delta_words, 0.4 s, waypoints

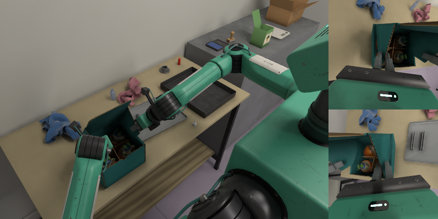R -84 713 669, -58 79 22, 56 19 80, 11. L -215 711 549, -18 79 59, 84 -19 51, 10. Base. Camera 906, 3 68 74, 100 -4 0

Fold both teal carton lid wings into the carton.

R right 11 down 40 near 7 tipaway 1 tipleft 1 close 3 L right 8 down 40 near 12 tipaway 2 tipleft 1 close 2 B500501500
